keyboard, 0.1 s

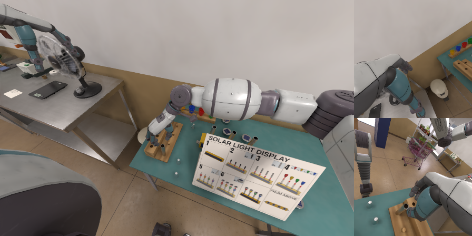R -75 510 306, 0 100 -1, -92 0 -39, 34, tips 21 31 153, 34 85 155, 9 85 154. L -462 194 476, 0 100 0, -35 0 -94, 119, tips 21 14 152, 30 -130 154, 6 -130 154. Base. Camera 691, 0 75 66, 100 0 0

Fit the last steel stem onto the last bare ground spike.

R> a1 f10 w1 q1
